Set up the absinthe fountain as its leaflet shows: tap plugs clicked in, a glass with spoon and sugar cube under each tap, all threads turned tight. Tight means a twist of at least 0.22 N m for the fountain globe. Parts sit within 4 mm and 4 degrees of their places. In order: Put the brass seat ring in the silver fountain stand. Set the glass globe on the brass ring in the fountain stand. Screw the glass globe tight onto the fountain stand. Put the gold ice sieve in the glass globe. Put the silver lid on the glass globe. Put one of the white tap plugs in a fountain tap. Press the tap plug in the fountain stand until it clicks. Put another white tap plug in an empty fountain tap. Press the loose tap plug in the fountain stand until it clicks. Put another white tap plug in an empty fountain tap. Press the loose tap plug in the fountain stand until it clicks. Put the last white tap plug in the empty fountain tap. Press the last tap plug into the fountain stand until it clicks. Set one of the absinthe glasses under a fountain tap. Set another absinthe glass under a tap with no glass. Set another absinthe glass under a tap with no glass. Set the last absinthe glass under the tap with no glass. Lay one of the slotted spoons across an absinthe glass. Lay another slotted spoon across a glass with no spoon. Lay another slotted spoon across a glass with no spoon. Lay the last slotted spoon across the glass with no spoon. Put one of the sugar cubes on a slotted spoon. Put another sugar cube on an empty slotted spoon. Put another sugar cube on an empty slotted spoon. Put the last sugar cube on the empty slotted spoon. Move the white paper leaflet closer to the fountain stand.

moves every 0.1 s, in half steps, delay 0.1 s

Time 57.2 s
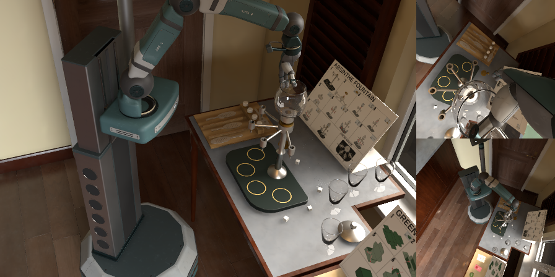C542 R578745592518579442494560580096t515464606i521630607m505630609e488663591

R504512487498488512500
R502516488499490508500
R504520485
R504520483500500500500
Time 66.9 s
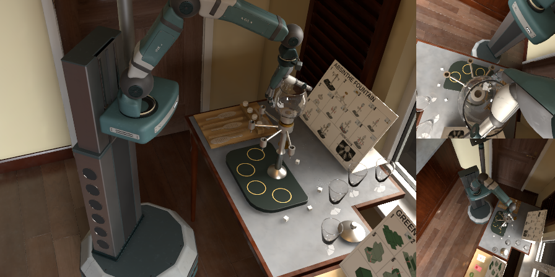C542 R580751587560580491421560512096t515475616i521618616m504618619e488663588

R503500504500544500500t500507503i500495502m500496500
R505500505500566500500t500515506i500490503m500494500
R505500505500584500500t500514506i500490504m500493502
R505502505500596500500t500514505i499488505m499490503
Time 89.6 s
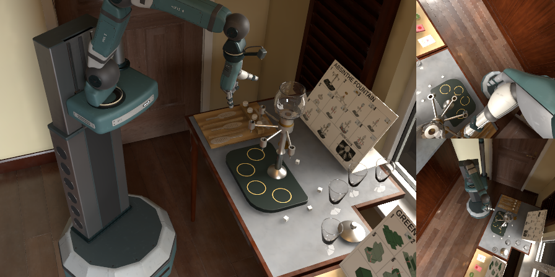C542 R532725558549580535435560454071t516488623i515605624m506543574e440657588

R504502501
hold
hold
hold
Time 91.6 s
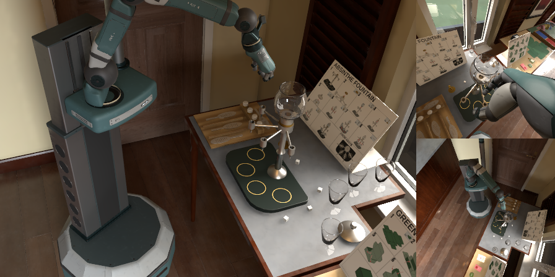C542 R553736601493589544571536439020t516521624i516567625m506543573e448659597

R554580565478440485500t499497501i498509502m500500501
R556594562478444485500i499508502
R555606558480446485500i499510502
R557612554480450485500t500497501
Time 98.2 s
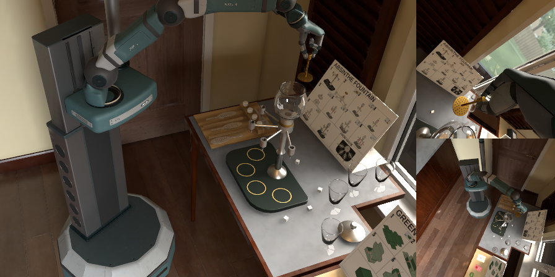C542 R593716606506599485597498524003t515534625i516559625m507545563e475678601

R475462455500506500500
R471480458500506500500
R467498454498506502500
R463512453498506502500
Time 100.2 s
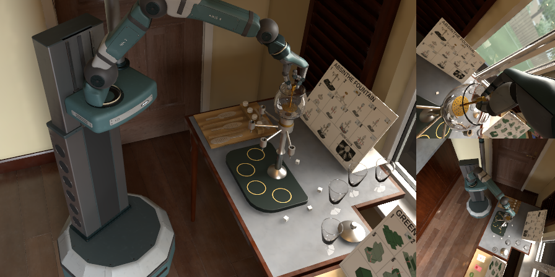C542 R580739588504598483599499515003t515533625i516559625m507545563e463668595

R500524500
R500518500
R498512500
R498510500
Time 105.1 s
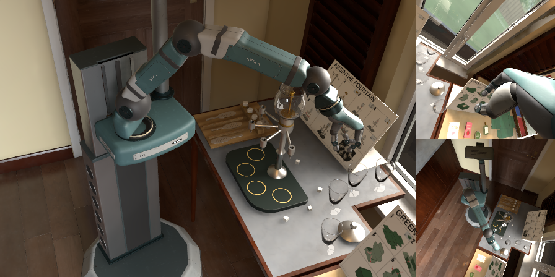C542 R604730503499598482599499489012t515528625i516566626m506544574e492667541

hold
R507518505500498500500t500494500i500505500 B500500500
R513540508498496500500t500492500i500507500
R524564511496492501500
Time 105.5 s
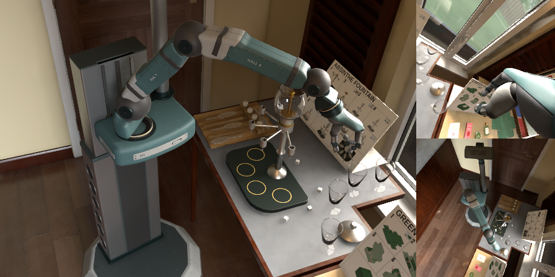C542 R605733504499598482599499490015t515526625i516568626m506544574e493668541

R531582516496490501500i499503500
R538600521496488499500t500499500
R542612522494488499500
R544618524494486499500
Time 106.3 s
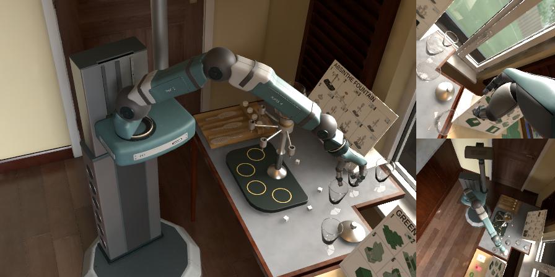C542 R622779512502597474600500508023t515520625i515573626m506544574e513687540

R544620524494488499500
R544620526493486497500
R544620526493486497500
R542610522494488499500
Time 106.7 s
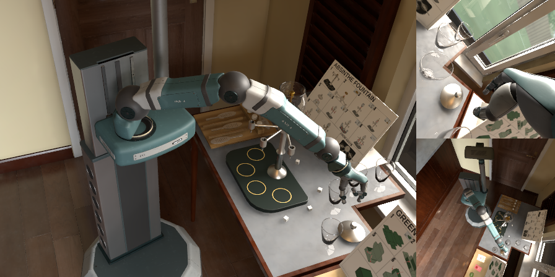C542 R631805517505595470599500517023t515520625i515573626m506544574e525707540

R535598519496490499500
R529576518495492497500
R520554513497494496500
R511530506
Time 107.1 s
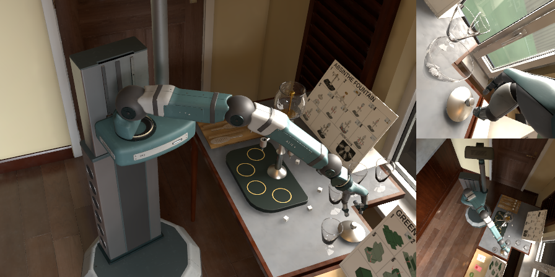C542 R638825521508594467597501524023t515520625i515573626m506544574e530730542

hold
R500500502
hold
hold
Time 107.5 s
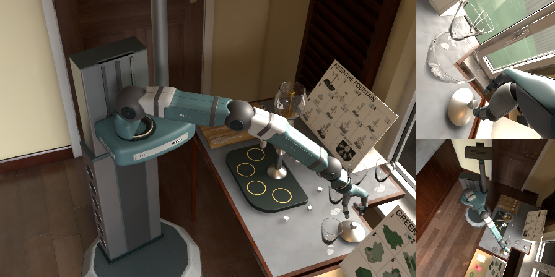C542 R639827522508594467597500524023t515520625i515573626m506544574e531736542

hold
R501508496
R503518491498500500500
R504526489
R502530490500502500500
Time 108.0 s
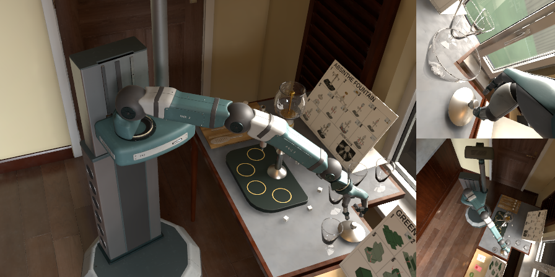C542 R640829521508594467597500524023t515520625i515573626m506544574e531739542

R500526490
R501520492
R501514496
R501512496
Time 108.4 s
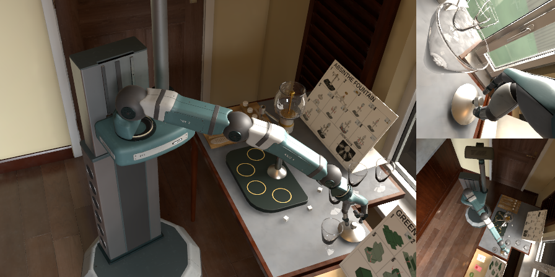C542 R640834519508594467597500523023t515520625i515573626m506544574e530747541

R501508496
R500506498
hold
hold
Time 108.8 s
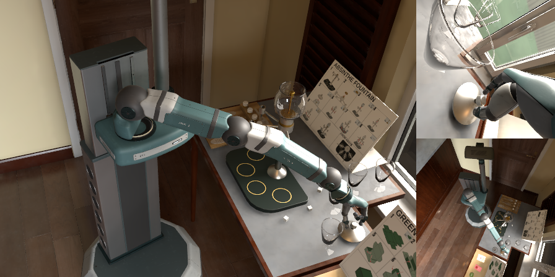C542 R640836518508594466597500523023t515520625i515573626m506544574e529751541

hold
Rt500506500i500494500
hold
Rt500506500i500494500
Rt500505500i500494500
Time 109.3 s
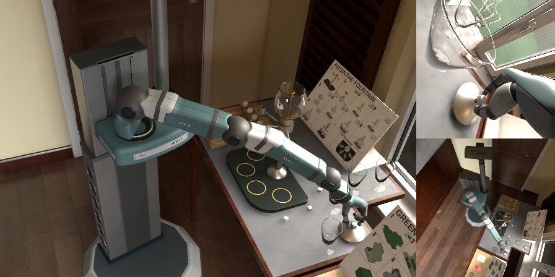C542 R640837518508594466597500523016t515525625i515568626m506544574e529751541

Rt500505500i501494500
Rt500505500i501493500
Rt500502499i500496499
Rt500507498i501491497m500500498
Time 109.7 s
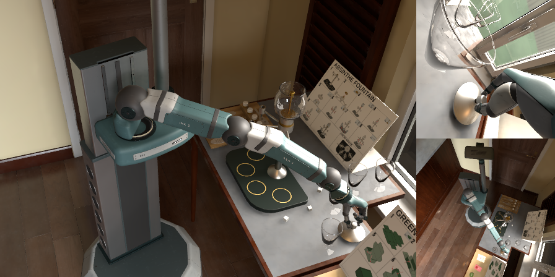C542 R640837518508594466597500523010t515529625i516564627m506544574e529751541

Rt501512496i502487495m500500497
Rt501514496i502487496m500500497
R500490500t501515496i502487496m500500497
R500470500m500500497
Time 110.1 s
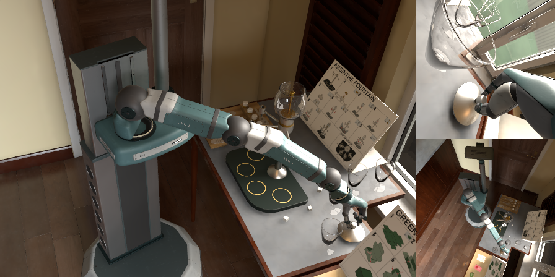C542 R640837518508594466597500523009t515529624i516562625m506544571e529751541

R498446502m500500497
R493424507500498500500m500500497
R488406514498496500500
R481390521498494500500m500500497
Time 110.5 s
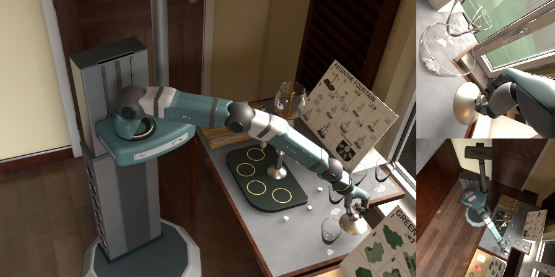C542 R640824519509594466597500524009t515529624i516562625m506544568e530737541

R476382526498494500500
R472380529498494502500m500500497
R470380531498494502500
R469382533498494500500
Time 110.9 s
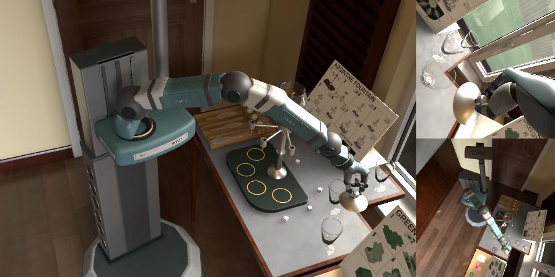C542 R634799525511593465596500529009t515529624i516562625m507544565e526710544

R465382538498492500500t502514496m500501498
R462384540498492502500
R460388541498494502500
R458388545500494502500
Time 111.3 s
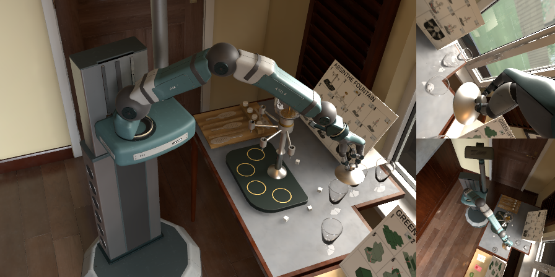C542 R626773533513592464594500534010t516529624i516562625m507545563e516688548

R457390547500494500500
R453392550500494500500
R450396554500492502500
R446400559502492502500
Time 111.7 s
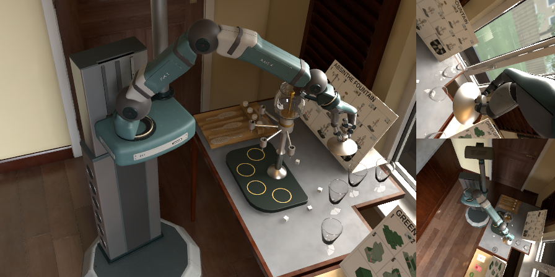C542 R616750543516592464592499539010t516529624i516562625m507545562e502672553

R443406565502492502500
R439414568502492502500
R438424572502490502500
R437438576502488502500
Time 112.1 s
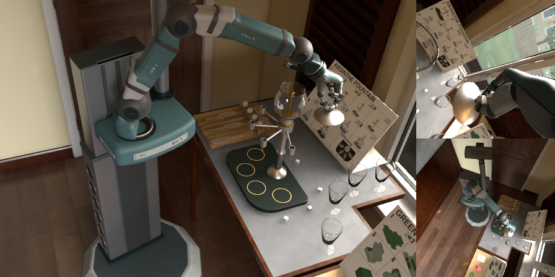C542 R603731557518593467589499545010t516529624i516562625m507545562e486662557

R437454580503488504500
R439470580503488504500
R443484579503486504500
R445498579503486504500
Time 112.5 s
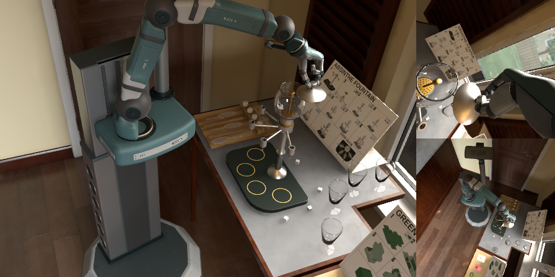C542 R590722573520593470585499553010t516529624i516562625m507545562e472656560

R452508572503486504500
R462514558500488502500
R476512540500492502500
hold
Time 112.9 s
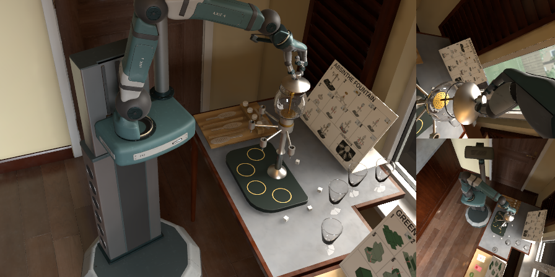C542 R580724586521594472579500561010t516529624i516562625m507545562e465654561

R497500507
hold
hold
hold
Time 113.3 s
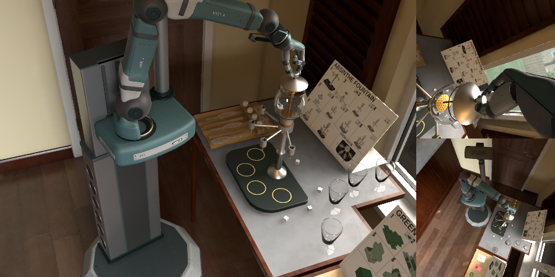C542 R580724588521594473579500562010t516529624i516562625m507545562e464654561

R500506502
R502512502502500498500
R502516500
R500518500500500498500
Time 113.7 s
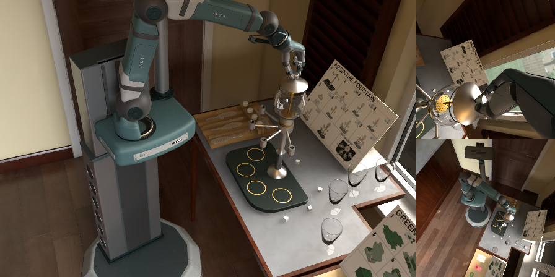C542 R580726588522594473579499562010t516529624i516562625m507545562e464654562

R498516500
R498512500
R500508500
R500508500
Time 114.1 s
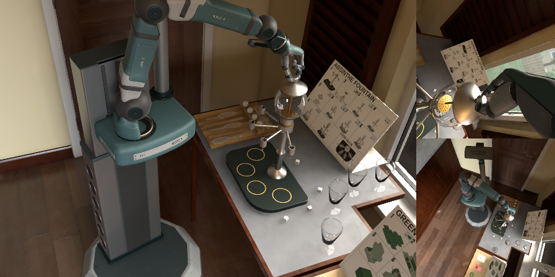C542 R580730588523594473579499562010t516529624i516562625m507545562e465654562

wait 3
Rt501507498i501493498
Rt499500500i500499500
Rt500498500i500502500
Rt500496500i500504500
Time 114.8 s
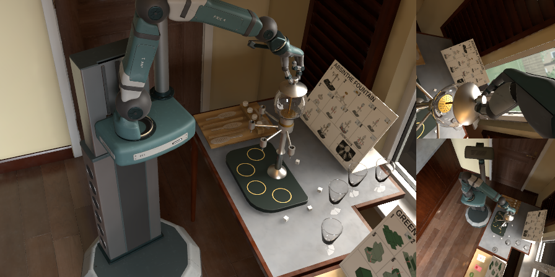C542 R580730588522594473579499562011t515528625i516563626m507545562e465654562

Rt500493500i500508500m500500502
Ri500507500m500498507
Rt500498500i500504500m500498508
Rm500499507
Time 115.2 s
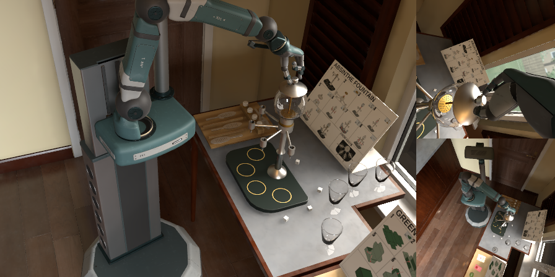C542 R580730588522594473579499562021t515522625i516571626m507544567e465654562

R500490498t500501500m500500505
R500472498m500500504
R498460502
R499458506
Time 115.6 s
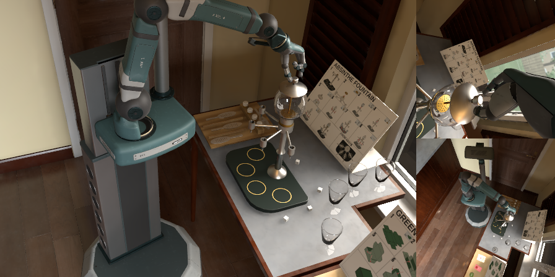C542 R580726588523594473579499562020t515522625i516571626m507543573e465654562

R496466513500498500500
R493476523502498502500
R490492538505498503500
R488508552505496503500
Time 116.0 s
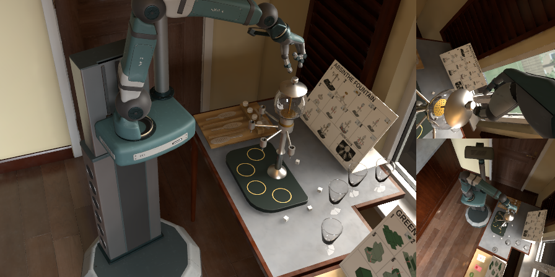C542 R579720592522594475578499563020t515522625i516571626m507543574e463654561

R484526569507494503500
R480544584509494505500
R478562592509494507500
R478578596509494507500
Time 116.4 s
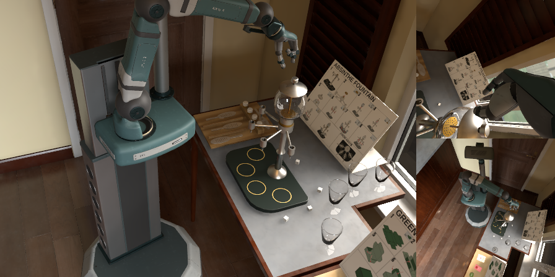C542 R575727608520596481575498566020t515522625i516571626m507543574e465654564

R478586594509494507500
R479592588509494505500
R478596582509496505500
R480600580507496507500
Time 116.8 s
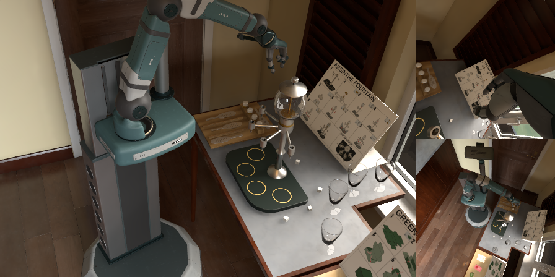C542 R570747627516598487572498569020t515522625i516571626m507543574e472657571

R482602580507496507500
R481602578507496505500
R479602576507496505500
R479602576507496505500
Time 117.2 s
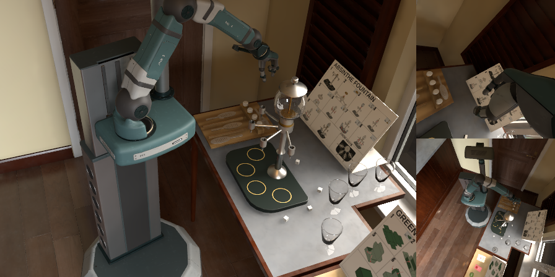C542 R566769643511599492571498571020t515522625i516571626m507543574e483664582

R479602576507496505500
R479602576505496505500
R479600576505496505500
R479600578505496503500
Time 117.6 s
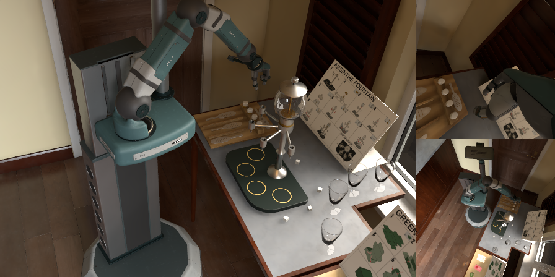C542 R562791660506600495569499573020t515522625i516571626m507543574e492676595

R480600580505496503500
R477598578505496505500
R477592576505496503500
R480584570505496503500
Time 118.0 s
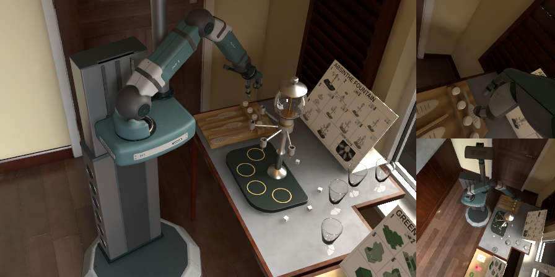C542 R557813676502600498566500575020t515522625i516571626m507543574e498693609

R483570559
R487554546504498501500
R490532530
R496512513
